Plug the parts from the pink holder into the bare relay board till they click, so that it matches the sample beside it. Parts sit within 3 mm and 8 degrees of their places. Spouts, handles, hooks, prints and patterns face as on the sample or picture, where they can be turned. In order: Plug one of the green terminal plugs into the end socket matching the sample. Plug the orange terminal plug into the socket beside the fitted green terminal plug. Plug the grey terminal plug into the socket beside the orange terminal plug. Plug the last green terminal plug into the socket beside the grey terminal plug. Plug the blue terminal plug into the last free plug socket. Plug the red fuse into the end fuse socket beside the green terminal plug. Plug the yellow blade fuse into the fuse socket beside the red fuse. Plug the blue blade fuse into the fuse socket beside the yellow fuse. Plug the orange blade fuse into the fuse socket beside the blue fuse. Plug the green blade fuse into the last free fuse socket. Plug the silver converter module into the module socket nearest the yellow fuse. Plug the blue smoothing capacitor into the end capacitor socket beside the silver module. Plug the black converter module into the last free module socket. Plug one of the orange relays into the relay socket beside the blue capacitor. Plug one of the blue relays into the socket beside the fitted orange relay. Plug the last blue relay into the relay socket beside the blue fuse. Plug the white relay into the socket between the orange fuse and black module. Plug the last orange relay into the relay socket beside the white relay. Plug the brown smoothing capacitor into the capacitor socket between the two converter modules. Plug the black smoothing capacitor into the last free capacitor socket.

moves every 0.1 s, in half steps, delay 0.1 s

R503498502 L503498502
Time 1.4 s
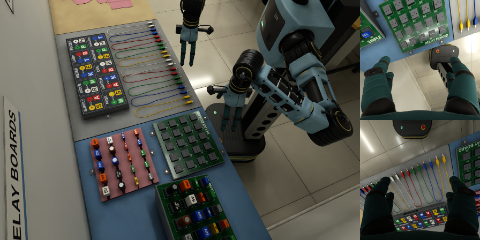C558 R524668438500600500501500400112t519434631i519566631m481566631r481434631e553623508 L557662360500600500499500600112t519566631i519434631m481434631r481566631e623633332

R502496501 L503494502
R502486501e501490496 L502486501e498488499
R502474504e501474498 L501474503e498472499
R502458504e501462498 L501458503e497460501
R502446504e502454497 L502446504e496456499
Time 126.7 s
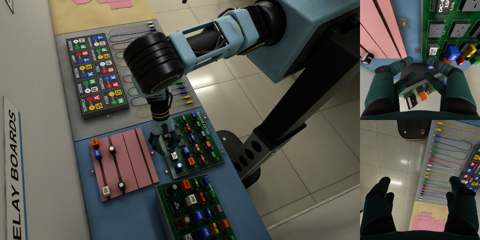C558 R528625473500600500416500445112t519434631i519566631m481566631r481434631e603580487 L503695337517586452594501534026t519521631i519479631m481482630r481518630e497580329

L368498493
L367500491501500502500
L367502491
L369506490501500502500m500499500r500501500
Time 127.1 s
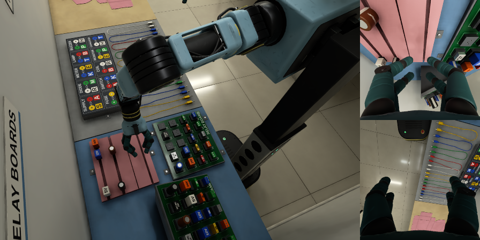C558 R529625473500600500416500445112t519434631i519566631m481566631r481434631e604580487 L479695336518586452593500536026t519521631i519479631m481479631r481520631e495582330

L369508490501500502500
L370512492
L376516491501500502500
L398524493
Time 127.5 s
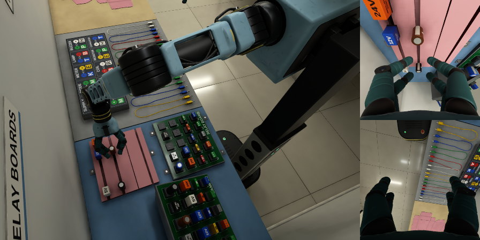C558 R529625473500600500416500445112t519434631i519566631m481566631r481434631e604580487 L456697334519586453593500536026t519521631i519479631m481479631r481521631e492591335

L425528494
L459522496
hold
hold
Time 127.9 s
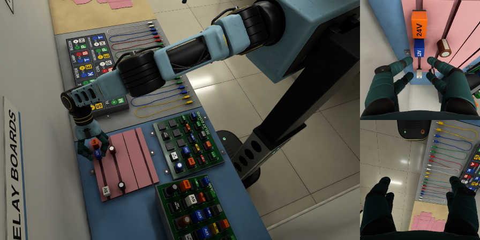C558 R528625474500600500416500445112t519434631i519566631m481566631r481434631e604580487 L443701333519586454593499537026t519521631i519479631m481479631r481521631e489603343

L504500498499500503500
hold
hold
L503510501
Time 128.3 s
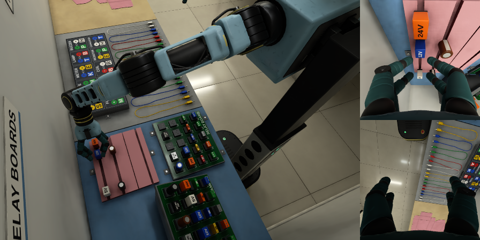C558 R529625473500600500416500445112t519434631i519566631m481566631r481434631e604580487 L443702333518587453593500537026t519521631i519479631m481479631r481521631e489603344

L503520501
L504526500
L504524500
L504516500
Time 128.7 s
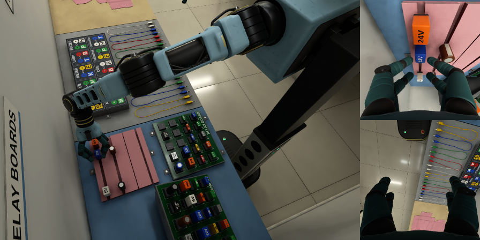C558 R529625473500600500416500445112t519434631i519566631m481566631r481434631e604580487 L443705333518586453593500537026t519521631i519479631m481479631r481521631e489606346

L502508499500498500500
hold
Lt500496500i500505500m500504500r500496500
L504496500
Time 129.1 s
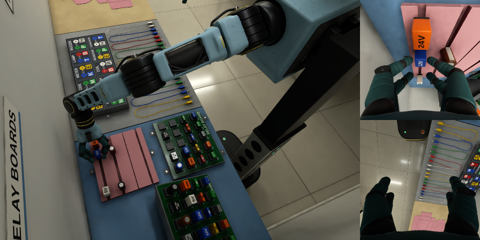C558 R529625473500600500416500445112t519434631i519566631m481566631r481434631e604580487 L442707333519586453593500537026t519521631i519479631m481479631r481521631e489609347

L504494500t500496500m500504500
L504486498t500496499i500506498m500506498r500495498
L506474499t500485494i500524489m500523490r500477490
L519452503t500475487i500538476m500536478r500464478
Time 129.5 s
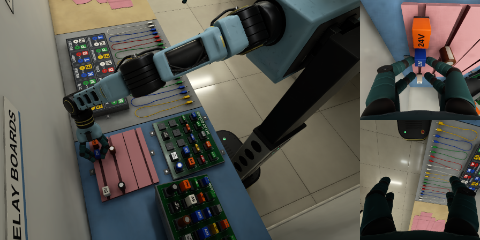C558 R529625473500600500416500445112t519434631i519566631m481566631r481434631e604580487 L443706333519586453593500537018t519517631i519483631m481485630r481516630e489608347

L536434506t500474486i500538475m500532479r500468479
L567430514t500477489i500534480m500522487r500478487
L597434521t500480491i500531483m500518490r500482490
L619448526500500500500t500482493i500528486m500515492r500485492
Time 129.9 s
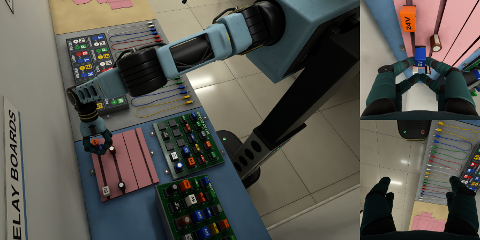C558 R528625473501600500416500445112t519434631i519566631m481566631r481434631e604580487 L450696335518587453593501537014t519515630i519485630m481495626r481505626e490597339

L628460528t500484494i500525488m500513493r500487493e527434457
L632470531t500486495i500523490m500510495r500490495e527446466
L634478530t500488496i500520492m500507497r500493497e525460472
L636484530t500490497i500517493m500504498r500495498
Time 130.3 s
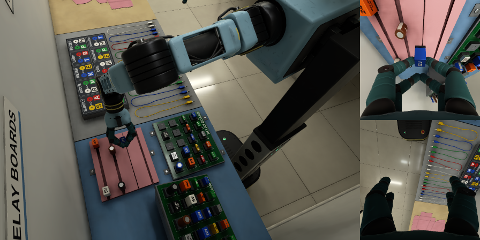C558 R529625473501600500416500445112t519434631i519566631m481566631r481434631e604581487 L471689340517587453593502536015t519516630i519484631m481495627r481506627e495583331

L636490530500498500500t500492497i500514494m500502499r500498499
L636496531t500493498i500512496m500499500r500500501
L636502531500500500500t500491497i500515494m500504499r500497499
L636510532t500480491i500530484m500518489r500482489
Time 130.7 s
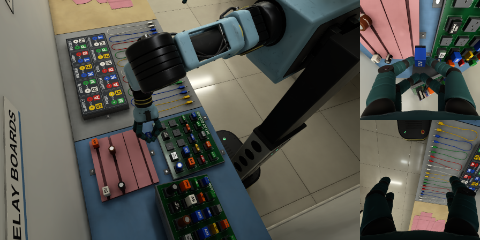C558 R529625473501600500416500445112t519434631i519566631m481566631r481434631e604580487 L494688345516587453593503537016t519516631i519484631m481493627r481507628e498578328

L632518531t500470482i500543468m500532475r500468475
L624534528t500469481i500545465m500533473r500467473
L611550523t500469481i500545464
L577558512t500469481i500547461m500533471r500467471
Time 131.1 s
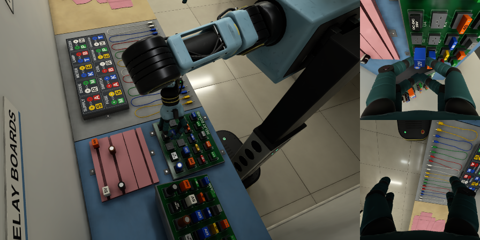C558 R529625473500600500416500445112t519434631i519566631m481566631r481434631e603580487 L516692351516587453593503536014t519514629i519485631m481495627r481505627e495583330

L544556500
L520538496
hold
L504504498
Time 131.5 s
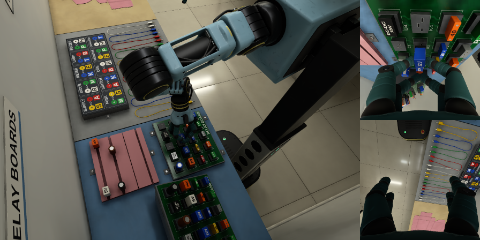C558 R528625473500600500416500445112t519434631i519566631m481566631r481434631e603580487 L524701351517586453593502536014t519514630i519485631m481495626r481505627e492594335

hold
hold
L500500500495502502500
L500502500491504504500
L501504497
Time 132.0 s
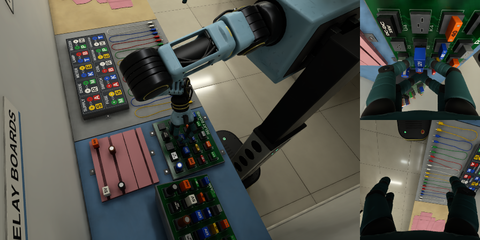C558 R529625473500600500416500445112t519434631i519566631m481566631r481434631e603580487 L524701351516586451593503536014t519514630i519485631m481495626r481505627e492594335

L504506494
L504508494
L503510497
L501512497
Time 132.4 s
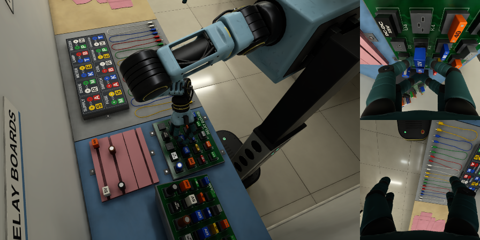C558 R529625473500600500416500445112t519434631i519566631m481566631r481434631e603580487 L524702351514585449594505535014t518514629i519485631m481495626r481505627e492597336

L500514496
L500518496t500469481i500547460m500534470r500466470
L500520496i500548458m500534469r500465469
Lt501467479m500535468r500465468
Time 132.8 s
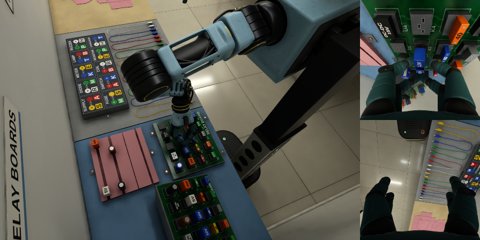C558 R529625474500600500416500445112t519434631i519566631m481566631r481434631e603580487 L524703350514585449594505535013t518514629i519484631m481496626r481505627e492597336

hold
L501506497
L502502499
L500500500
hold
